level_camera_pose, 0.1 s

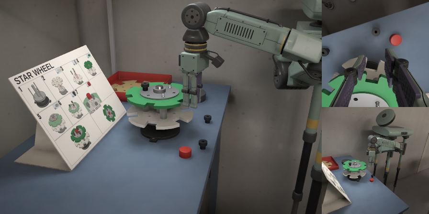R 95 361 907, -1 100 -1, -55 -1 -84, 35. Base. Camera 1380, -1 39 92, 100 1 0
R524590477499600499445499416035 B500500500

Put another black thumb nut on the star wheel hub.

R529601473500600500452500412035
